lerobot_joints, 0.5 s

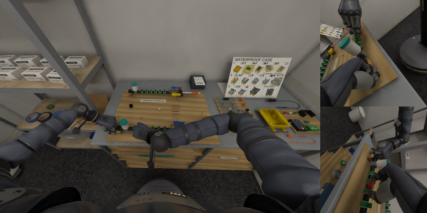R joints 64 15 -103 119 9 -67 30, 396 102 84, 56 -5 -83, 18 98 7, 10, tips 15 29 124, 15 65 125, 7 44 66, -9 40 58, -21 40 53. L joints 25 61 -41 93 99 -69 -79, 430 307 16, 0 0 -100, 0 100 0, 0, tips 35 -65 102, 21 -42 64, 6 -40 63, -10 -37 59, -22 -37 55. Torso joints 784. Base. Head 2 50. Camera 127 3 631, 64 2 -77, 3 -100 0
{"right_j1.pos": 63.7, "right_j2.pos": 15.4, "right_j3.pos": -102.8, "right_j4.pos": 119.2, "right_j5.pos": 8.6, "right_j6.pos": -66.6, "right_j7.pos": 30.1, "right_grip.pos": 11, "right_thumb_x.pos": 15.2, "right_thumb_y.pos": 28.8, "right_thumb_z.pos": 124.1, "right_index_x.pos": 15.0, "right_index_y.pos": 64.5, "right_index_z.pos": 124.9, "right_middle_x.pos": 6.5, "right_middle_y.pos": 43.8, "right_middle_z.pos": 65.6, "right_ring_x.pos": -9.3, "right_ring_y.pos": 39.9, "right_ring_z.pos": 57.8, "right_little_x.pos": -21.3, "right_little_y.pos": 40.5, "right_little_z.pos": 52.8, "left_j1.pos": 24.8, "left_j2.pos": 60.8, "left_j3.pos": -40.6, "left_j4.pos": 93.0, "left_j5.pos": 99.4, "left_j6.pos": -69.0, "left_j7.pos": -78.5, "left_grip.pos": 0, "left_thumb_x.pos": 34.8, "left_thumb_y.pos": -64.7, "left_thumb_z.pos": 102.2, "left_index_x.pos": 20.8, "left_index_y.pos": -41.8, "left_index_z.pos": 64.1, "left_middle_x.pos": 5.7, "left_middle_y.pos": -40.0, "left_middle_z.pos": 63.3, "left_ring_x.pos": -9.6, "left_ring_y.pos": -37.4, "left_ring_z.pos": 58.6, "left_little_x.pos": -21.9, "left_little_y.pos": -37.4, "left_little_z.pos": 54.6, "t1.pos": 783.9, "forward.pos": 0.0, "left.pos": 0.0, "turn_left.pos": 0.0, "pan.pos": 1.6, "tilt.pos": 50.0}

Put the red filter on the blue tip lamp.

{"right_j1.pos": 63.8, "right_j2.pos": 28.8, "right_j3.pos": -87.2, "right_j4.pos": 124.1, "right_j5.pos": 32.2, "right_j6.pos": -67.2, "right_j7.pos": 41.4, "right_grip.pos": 0, "right_thumb_x.pos": 16.0, "right_thumb_y.pos": 39.0, "right_thumb_z.pos": 121.7, "right_index_x.pos": 16.1, "right_index_y.pos": 55.4, "right_index_z.pos": 122.4, "right_middle_x.pos": 6.6, "right_middle_y.pos": 44.9, "right_middle_z.pos": 62.7, "right_ring_x.pos": -10.0, "right_ring_y.pos": 41.5, "right_ring_z.pos": 56.3, "right_little_x.pos": -21.3, "right_little_y.pos": 41.4, "right_little_z.pos": 51.0, "left_j1.pos": 24.8, "left_j2.pos": 60.8, "left_j3.pos": -40.6, "left_j4.pos": 93.1, "left_j5.pos": 99.4, "left_j6.pos": -69.0, "left_j7.pos": -78.4, "left_grip.pos": 0, "left_thumb_x.pos": 34.7, "left_thumb_y.pos": -65.6, "left_thumb_z.pos": 102.2, "left_index_x.pos": 20.8, "left_index_y.pos": -41.6, "left_index_z.pos": 64.0, "left_middle_x.pos": 5.8, "left_middle_y.pos": -40.0, "left_middle_z.pos": 63.3, "left_ring_x.pos": -9.6, "left_ring_y.pos": -37.4, "left_ring_z.pos": 58.5, "left_little_x.pos": -21.3, "left_little_y.pos": -37.7, "left_little_z.pos": 54.7, "t1.pos": 783.6, "forward.pos": 0.0, "left.pos": 0.0, "turn_left.pos": 0.0, "pan.pos": 1.7, "tilt.pos": 50.0}
